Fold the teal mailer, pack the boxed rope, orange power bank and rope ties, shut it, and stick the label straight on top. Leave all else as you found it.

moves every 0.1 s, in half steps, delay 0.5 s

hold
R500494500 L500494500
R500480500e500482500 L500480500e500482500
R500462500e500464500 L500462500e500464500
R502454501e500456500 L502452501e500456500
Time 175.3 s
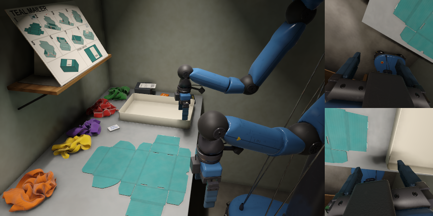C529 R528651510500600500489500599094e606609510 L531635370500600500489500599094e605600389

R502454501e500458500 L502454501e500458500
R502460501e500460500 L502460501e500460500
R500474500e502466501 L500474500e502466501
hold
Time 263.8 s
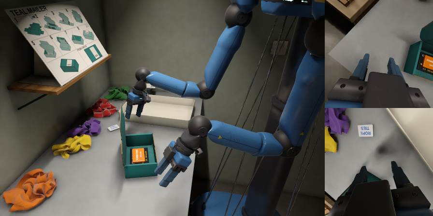C529 R458656510475596489556523580063e550616514 L498649395445582483471500596050e607621410

R439520515517424507500
R445518515517428507500
R468510509511456505500
R491502503503486503500
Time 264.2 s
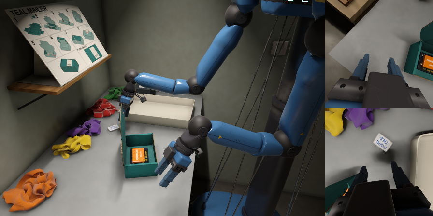C529 R445661513476596486500514599063e537610516 L498649395445582483471500596050e607621410

hold
R502496499500500500500
hold
R500506500
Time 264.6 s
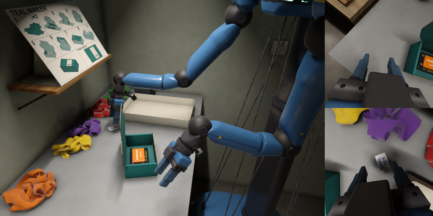C529 R432665516478597486448501585066e524601518 L498649395445582483471500596050e607621410

R498534499500494500500
R498560499500490500500
R499562502500492500500
R502548501
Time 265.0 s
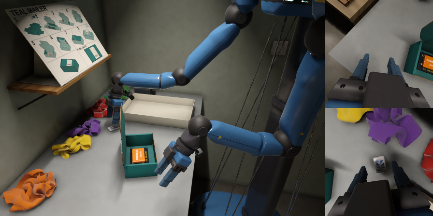C529 R432665516478597486446500584066e524601518 L498649395445582483471500596050e607621410

R502524501
hold
R500498500
R500500500500500500496
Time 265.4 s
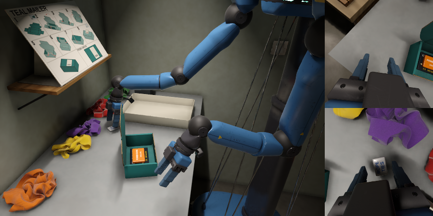C529 R432674516480597485442501581066e521598519 L498649395445582483471500596050e607621410

R500500500
hold
hold
R500498500500500500496
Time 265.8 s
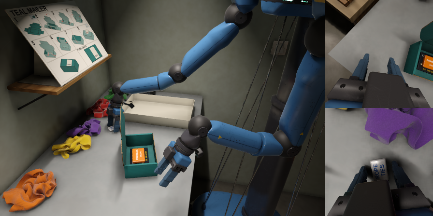C529 R432679516479597485441500581066e520597519 L498649395445582483471500596050e607621410

R501498498500500500496
R500498500500500500496
R502500501500500500496
R500500500500500500496
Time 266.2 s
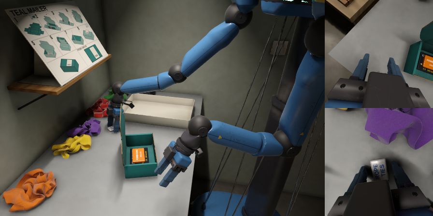C529 R432679516479597485441500581062e520597519 L498649395445582483471500596050e607621410

R500500500500500500496
R500498500500500500496
R502500501500500500496
R500500500500500500496
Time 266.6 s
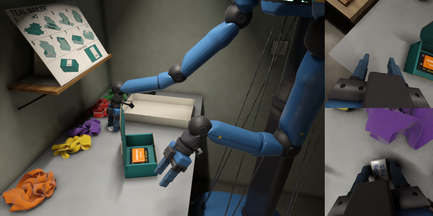C529 R432679516479597485441500581054e520597519 L498649395445582483471500596050e607621410

R500500500500500500496
R500498500500500500496
R500498500500500500496
R500500500500500500496
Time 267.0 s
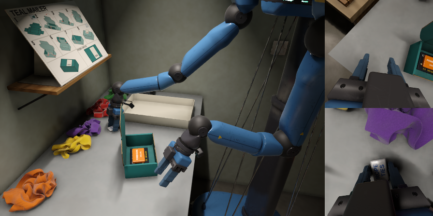C529 R432679516479597485441500581046e520597519 L498649395445582483471500596050e607621410

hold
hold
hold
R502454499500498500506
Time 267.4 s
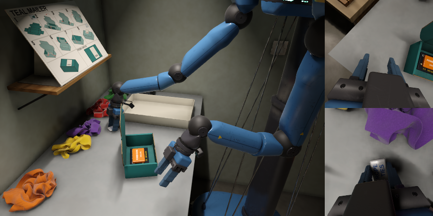C529 R432679516480597485441501581040e520597519 L498649395445582483471500596050e607621410

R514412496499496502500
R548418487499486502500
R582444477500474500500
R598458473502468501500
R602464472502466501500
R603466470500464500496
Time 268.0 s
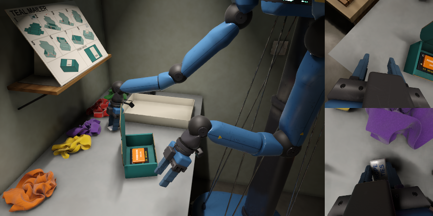C529 R432672516479597484441500580040e524601518 L498649395446582483471500596050e607621410

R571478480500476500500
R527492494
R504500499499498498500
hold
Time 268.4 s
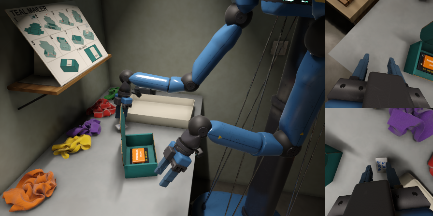C529 R450659512481596482426498568035e542612516 L498649395445582483471500596050e607621410

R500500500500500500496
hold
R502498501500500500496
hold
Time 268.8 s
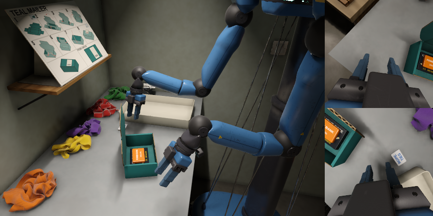C529 R462655508483596479418498557032e549615516 L498649395445582483471500596050e607621410

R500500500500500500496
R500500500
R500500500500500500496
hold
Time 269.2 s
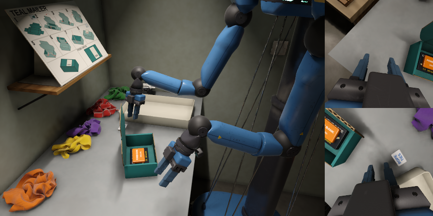C529 R462656508484596479418499557024e549615516 L498649395445582483471500596050e607621410

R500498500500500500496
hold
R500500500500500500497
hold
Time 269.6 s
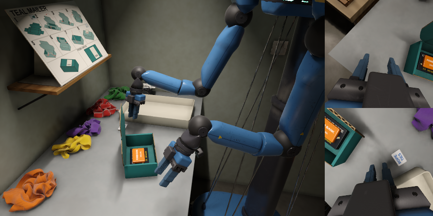C529 R462656508484596479418499557016e549615516 L498649395445582483471500596050e607621410

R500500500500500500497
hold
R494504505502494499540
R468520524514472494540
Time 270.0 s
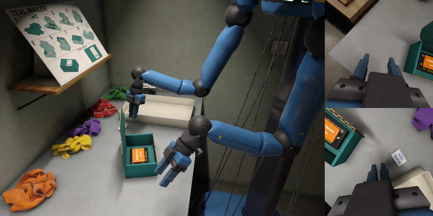C529 R462656508484596479418499557007e549615516 L498649395445582483471500596050e607621410

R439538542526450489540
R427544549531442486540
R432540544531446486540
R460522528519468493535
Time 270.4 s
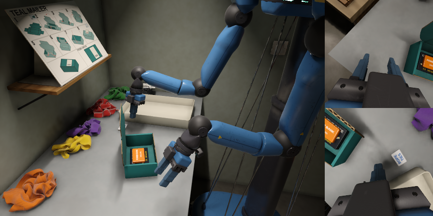C529 R461656508484597479417499556000e548615516 L498649395445582483471500596050e607621410

R489504509507488498500
hold
hold
hold
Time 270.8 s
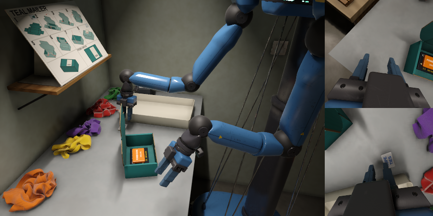C529 R449664517498600494403499523038e527603516 L498649395445582483471500596050e607621410

hold
hold
R500502500
hold
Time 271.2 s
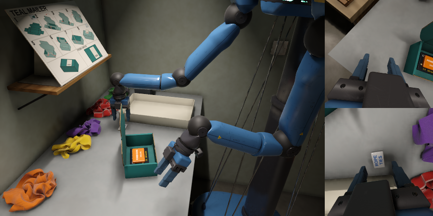C529 R445666519500600500401500513066e525602516 L498649395445582483471500596050e607621410

hold
hold
hold
R501532498500502500500
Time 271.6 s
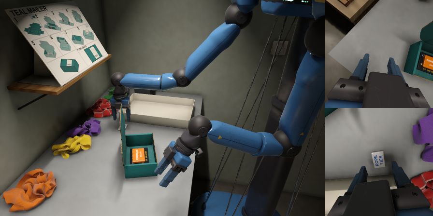C529 R445666519500600500401500513066e525602516 L498649395445582483471500596050e607621410

R501564496500504500500
R501564498500504500500
R500546500
R500524500
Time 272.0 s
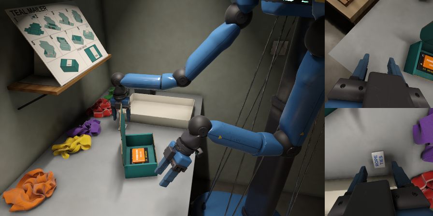C529 R445666519500600500401500513066e525602516 L498649395445582483471500596050e607621410

hold
hold
R502500501499500502495
hold
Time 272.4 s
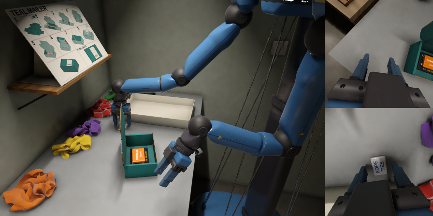C529 R445678519501600500401501515066e523600516 L498649395445582483471500596050e607621410

R500500500500500500500
R500498500500500500495
hold
R500500500500500500495
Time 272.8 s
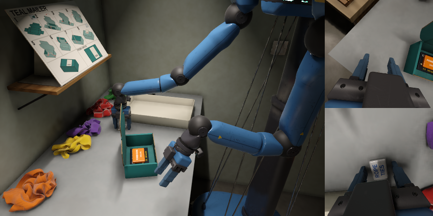C529 R446680519500600500401500515066e523600516 L498649395445582483471500596050e607621410

hold
R500498500500500500495
hold
R502500501500500500495
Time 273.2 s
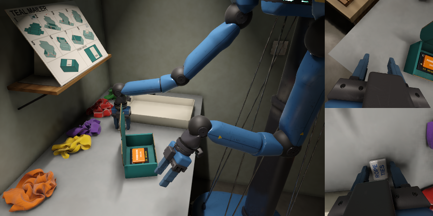C529 R446680519500600500401500515056e523600516 L498649395445582483471500596050e607621410

hold
R500500500500500500495
hold
hold
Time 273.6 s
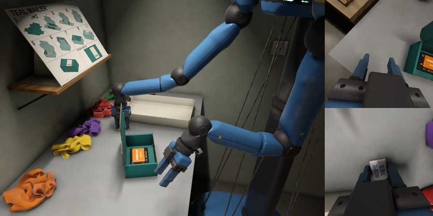C529 R445680519500600500401500515046e523600516 L498649395445582483471500596050e607621410

hold
R500500500500500500495
hold
hold
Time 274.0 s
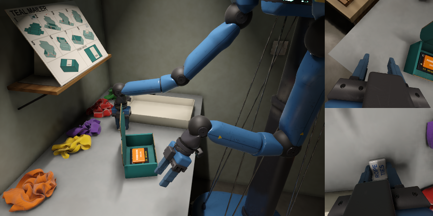C529 R446680519500600500401500515040e523600516 L498649395445582483471500596050e607621410

R502452499
R510410495499498502500
R536416484500496508500
R562442475498494512500
R577454467496490513500
R585454461495488515500
R589454456497488516500
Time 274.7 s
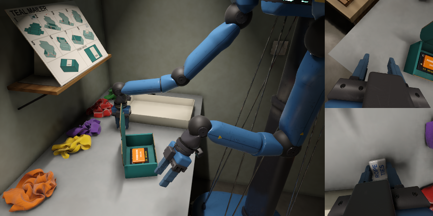C529 R446673519499600500401499515039e527603516 L498649395446582483471500596050e607621410

R586456449497488516500
R567468430497488510500
R540488408500488500500
R518504393502490492500
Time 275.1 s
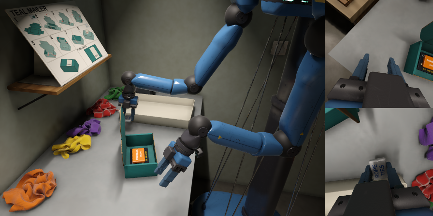C529 R459660513489599498401490510039e547615513 L498649395445582483471500596050e607621410

R502512388503492490500
R496516388503490490500
R496514388503490489500
R498512389503492489500
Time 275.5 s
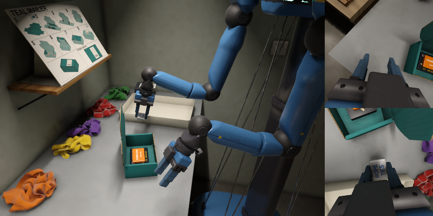C529 R475652500480598495402480501039e562619511 L498649395445582483471500596050e607621410

R497512391503492490500
R498510416502492492500
R499504460
hold
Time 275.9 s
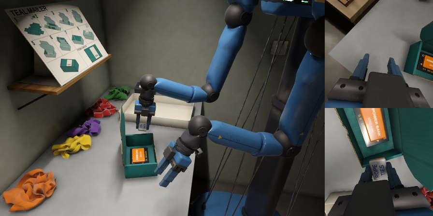C529 R476655475488599497401488494039e554616503 L498649395445582483471500596050e607621410

hold
hold
hold
hold
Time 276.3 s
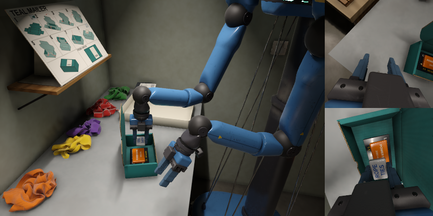C529 R476657455495600500401495488039e547612494 L498649395445582483471500596050e607621410

R500498500
hold
hold
hold
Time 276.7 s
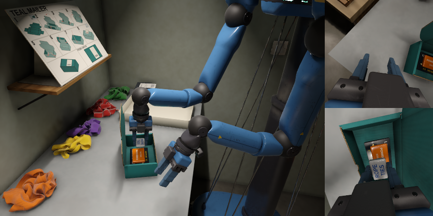C529 R476657455495600499401495488039e547612494 L498649395445582483471500596050e607621410

R492522500
R484546497
R488552498
R496544499
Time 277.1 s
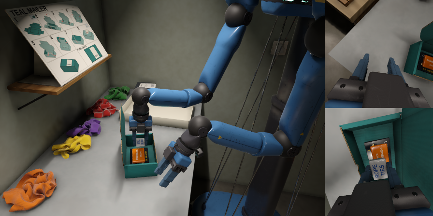C529 R476657455495600499401495488039e547612494 L498649395445582483471500596050e607621410

R500536500
R502526501
R502514501
hold
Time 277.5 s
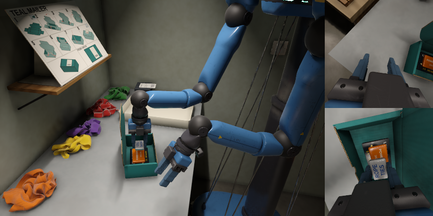C529 R474664455495600499401495488039e546612494 L498649395445582483471500596050e607621410

hold
hold
R500500500500502500510
R500498500500502500508
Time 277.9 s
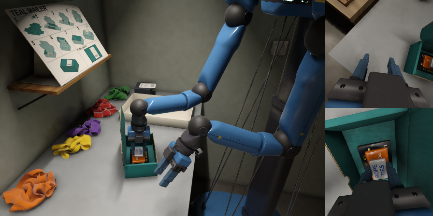C529 R474671455495600499401495488039e547612494 L498649395445582483471500596050e607621410

hold
hold
R500500500
hold
R506476502 L475496505
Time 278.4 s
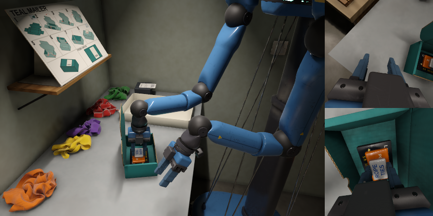C529 R474671455495600499401495489039e547612494 L498649395445582483471500596050e607621410

R513430504 L432488517500502500500
R513418527499498504500 L409482525500516500500
R506442569497500510500 L412480528501540502500
R501466601496500513500 L432480525503558503500
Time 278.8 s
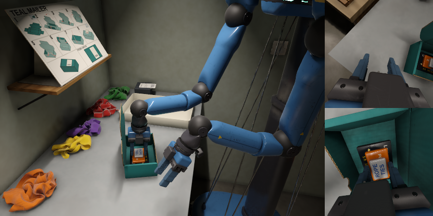C529 R474671455495600499401495489047e547612494 L498649395445582483471500596050e607621410

R496474610495500515500 L451480523505564504500
R496476610495500515500 L465484521505564506497
R494478609493500515500 L471486519505566506500
R487480607486498511500 L476486516503566505500
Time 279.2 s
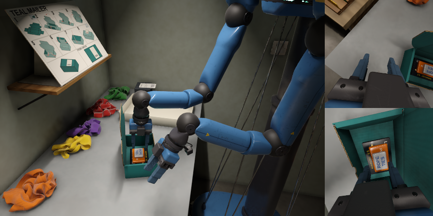C529 R476658459492600498401492488047e551615498 L483647399444582488480500598050e592619409

R478484602476494503500 L479486515503564505500
R469484589464492495500 L479488515503564503497
R461480568455492489500 L481488515503566503500
R452472534453492482497 L483488514503566505500
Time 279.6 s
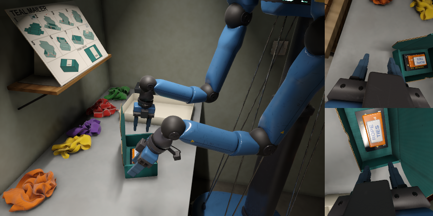C529 R475652483481598494403480489047e560619508 L473643404443580519528497596050e581615405

R445464490454492473500 L484488512503564505500
R445462454459494471500 L483494514503562503495
R451470433467496471500 L484504518503558503500
R461488428474496475500 L488514526501550502494
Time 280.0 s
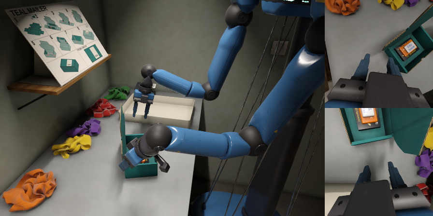C529 R469648503481594471403477490047e554617516 L468640407457578546571496571046e567608398

R481516440485498487493 L493530536501528502500
R501534456 L499536537500508500493
R506524479499502502493 L503524524
R504506495 L502504507499500502493
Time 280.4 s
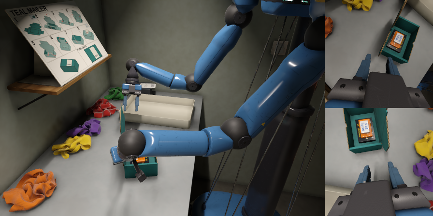C529 R458641500501581441401494489045e532607521 L464638411482575564596498529041e549594394

R502500501500500500493
L501502498500500500493
R500500500500500500493
L500500500500500500495
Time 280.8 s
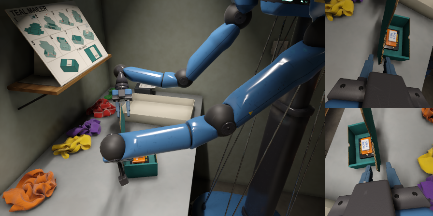C529 R454645488509574434401502488031e529604519 L462645418494574567599498511028e543587395

R500500500500500500494
L502498501500500500497
R502498501500500500497
hold
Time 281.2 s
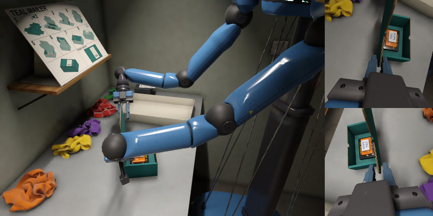C529 R454645487509574434401502488017e529604519 L462645418493574567599499511014e543587395

R500498500500500500497
L500498500500498500497
hold
L500498500500500500500
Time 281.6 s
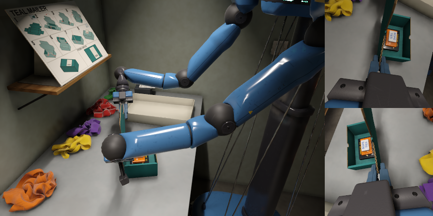C529 R454645487509574434401502488007e529604519 L462645418493574567599499511007e543588395

hold
hold
R508500500501518502500 L508500502499482502500
R516500501501534504500 L516500503499466504500
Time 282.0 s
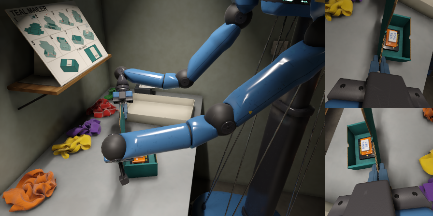C529 R454645487509574434401502488006e529604519 L462645418493574567599499512006e544588395

R523498499499542504500 L524500505499458504500
R524500497499548504500 L525500508501452504500
R525500495498552506500 L524500511501448504500
R523502492498554506500 L521502515501446504500
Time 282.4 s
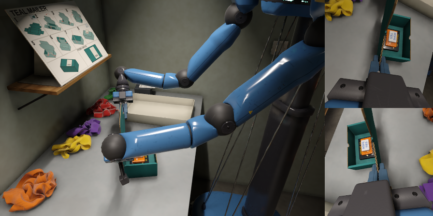C529 R454645487508574434400501490006e531606518 L462645418492574566599499514006e547591396

R521502487496552505500 L518502516503448505500
R519502487496552505500 L518502518503448505500
R519502485496554505500 L517502520502446507500
R519502485496554505500 L515502519502446507500
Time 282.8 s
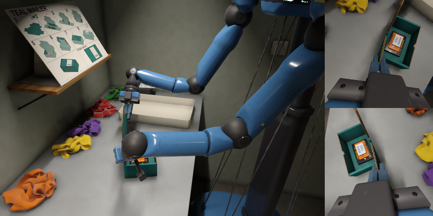C529 R459645488482574435403498524006e550616517 L467645419468574559589502546006e566608401

R518502482494552505500 L513504521505448506500
R514504481494552505500 L510504522505448506500
R512504481494554505500 L510504522505446506500
R510504480494552505500 L508504521505446506500
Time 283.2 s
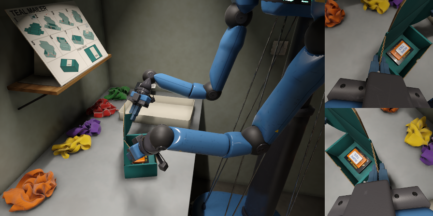C529 R463645486455572447421496561006e570621514 L471645422444572542563504578006e584617407

R508504480494552505500 L504504522505448506500
R506504479493554504500 L501504523505448506500
R507506483493544510500 L503508518505456512500
R511512493493522523500 L510514509501478525500
